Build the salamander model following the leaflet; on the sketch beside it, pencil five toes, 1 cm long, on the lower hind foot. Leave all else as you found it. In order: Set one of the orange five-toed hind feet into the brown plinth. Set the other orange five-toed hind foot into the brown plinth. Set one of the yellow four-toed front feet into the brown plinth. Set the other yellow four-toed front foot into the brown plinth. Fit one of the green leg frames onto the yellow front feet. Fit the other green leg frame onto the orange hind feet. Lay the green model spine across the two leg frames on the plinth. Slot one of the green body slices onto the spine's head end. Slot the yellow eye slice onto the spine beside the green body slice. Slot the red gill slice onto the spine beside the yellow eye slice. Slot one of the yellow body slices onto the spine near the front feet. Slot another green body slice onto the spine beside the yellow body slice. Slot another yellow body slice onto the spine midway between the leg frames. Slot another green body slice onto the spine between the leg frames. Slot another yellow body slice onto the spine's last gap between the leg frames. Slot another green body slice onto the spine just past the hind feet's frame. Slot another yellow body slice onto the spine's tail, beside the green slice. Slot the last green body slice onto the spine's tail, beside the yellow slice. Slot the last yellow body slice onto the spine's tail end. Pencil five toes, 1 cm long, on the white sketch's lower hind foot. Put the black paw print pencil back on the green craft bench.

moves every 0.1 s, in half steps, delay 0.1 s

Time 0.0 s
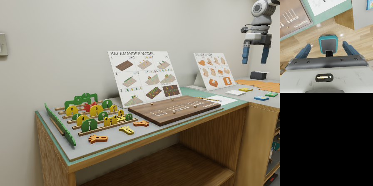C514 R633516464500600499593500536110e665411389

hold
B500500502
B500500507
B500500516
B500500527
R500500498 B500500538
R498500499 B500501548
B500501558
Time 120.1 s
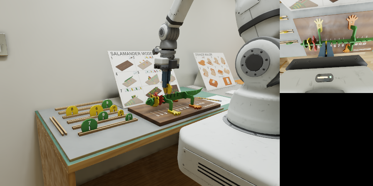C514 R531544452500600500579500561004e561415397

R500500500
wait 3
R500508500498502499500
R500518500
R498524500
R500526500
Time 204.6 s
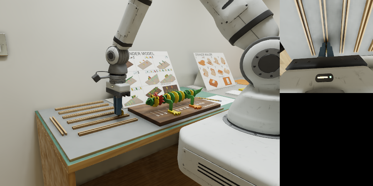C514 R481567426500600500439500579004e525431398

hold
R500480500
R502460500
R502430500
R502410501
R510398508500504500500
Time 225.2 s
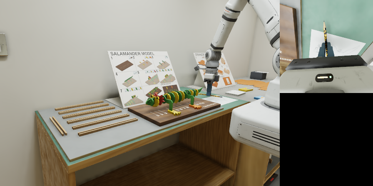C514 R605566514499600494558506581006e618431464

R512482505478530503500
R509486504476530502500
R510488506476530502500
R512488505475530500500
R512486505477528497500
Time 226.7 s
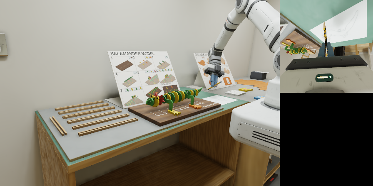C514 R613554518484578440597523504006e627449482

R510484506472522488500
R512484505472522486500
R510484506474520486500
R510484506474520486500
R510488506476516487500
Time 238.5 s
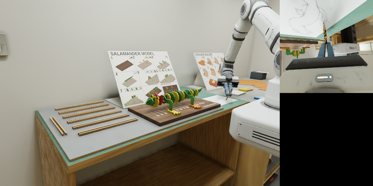C514 R625562494479557421596499474006e635453485

R498504499
R500504498
R499504496
R497504495
R494504491
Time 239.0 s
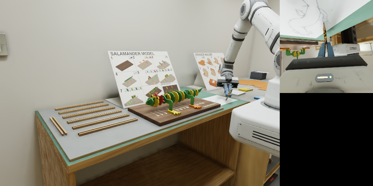C514 R624563494479558421596499474006e635453485

R491504490
R491504490
R494504491
R494504491
R494502493
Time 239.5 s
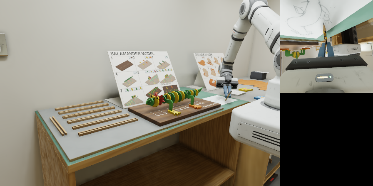C514 R623564492479558421596499474006e634453485

R494500493
R497498495
R502494500
R505490505498500500500
R505492505
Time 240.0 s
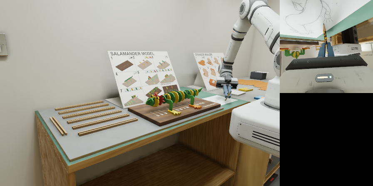C514 R623563491479557421596499474006e634452484

hold
hold
R503498503
R506496507
R508496508
R506498509
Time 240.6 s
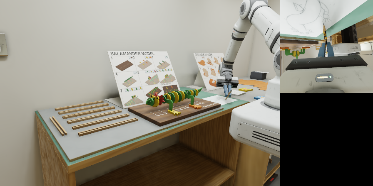C514 R624562493479557421596499474006e635453484

R506500507
hold
R503502503
R501504504
R500504502
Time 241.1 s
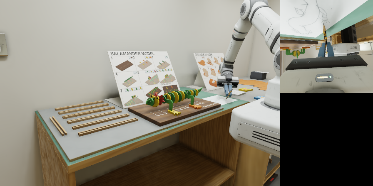C514 R625562494479557421596499474006e635454485

R500504500
R498504499
R498506499
hold
R498504499
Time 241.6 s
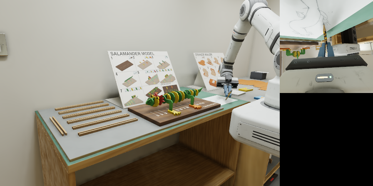C514 R624564494479557421596499474006e635455486

R498504499
R495504497
R493504496
R488504495
R488504493
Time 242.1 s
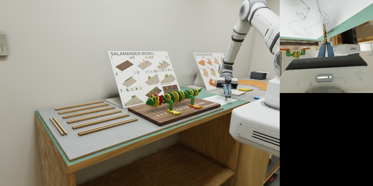C514 R623564494479558421596499474006e634454486

R490504492
R492504494
R492504494
R493502496
R495498497
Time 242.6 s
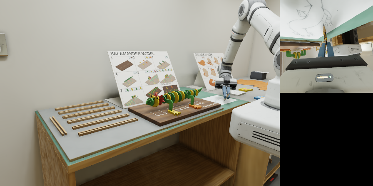C514 R621565492479558421596499473006e633454485

R497494497
R498488500
R497482513
R493478531
R488480561
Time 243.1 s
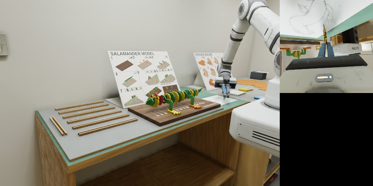C514 R620562494479557421596499474006e633453485

R483484584
R481488585
R484490570
R489492548
R493496532
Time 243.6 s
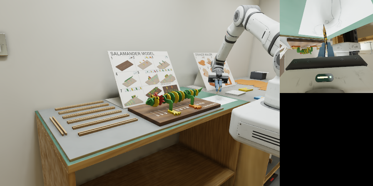C514 R616559512479557421597499474006e630463490

R495498520
R497498513
hold
hold
hold
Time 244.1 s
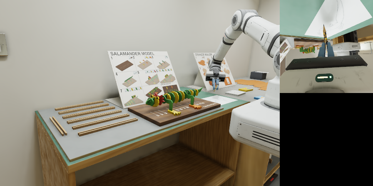C514 R615558517479557421596499474006e630465491

R500486498502498501500
R498476499507494504500
R495482497514488507500
R493500496521484509500
R491508496524480513500
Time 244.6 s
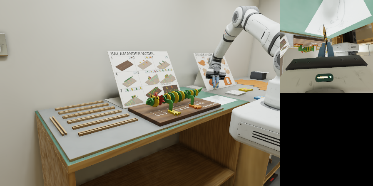C514 R615555516481562424598504480006e628459488

R489508497526476512500
R489508497526476512500
R491508498525476510500
R493508498523474511500
R491506496523474509500
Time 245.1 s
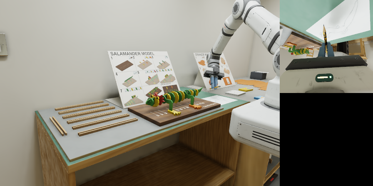C514 R612558515488576436598518503006e625450483

R489506497523474509500
R491508496522472507500
R491508498522470505500
R491506498522472505500
R491506498520472505500
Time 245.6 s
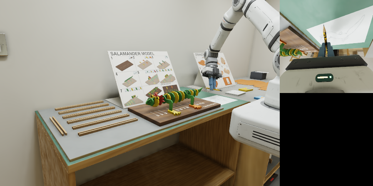C514 R610560515497587450593521531006e621443477

R491506498519470504500
R491506498519470502500
R491506496519470502500
R491506496519468502500
R491506498518468500500
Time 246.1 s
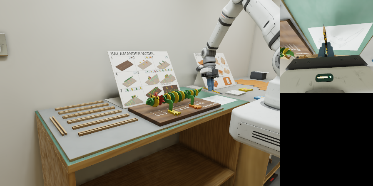C514 R607562514505594466580516558006e617437471

R489506498518468498500
R491504498516468498500
R491504498516468496500
R493508498515470494500
R493520498511476495500
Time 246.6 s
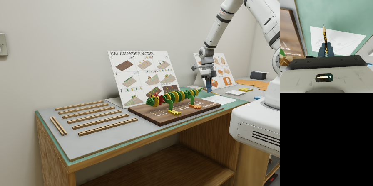C514 R605563513515598483559505580006e612433466

R496532499508484498500
R498534500
R500526500
R500520500
R500520500
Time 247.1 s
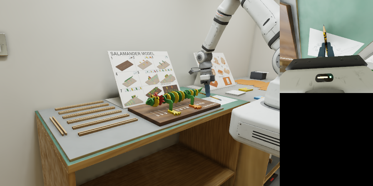C514 R604570513517598490551500586006e610436468

R500516500
R500514500500500500500
R502510500
hold
hold
